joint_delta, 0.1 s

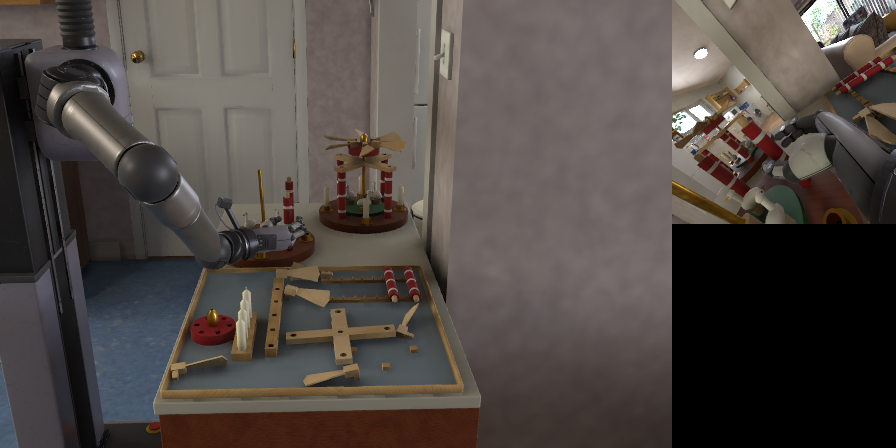R joints 71 51 50 109 105 -55 -123, 449 -30 89, 27 96 0, 96 -27 -6, 30, tips 13 17 105, 20 61 106, 5 60 105, -8 34 54. Torso joints 816. Base. Camera 503 -1403 598, 3 94 -35, 100 -4 -1

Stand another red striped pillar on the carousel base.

R500502498500496499502501t500500500i500500500m500500500r500500500
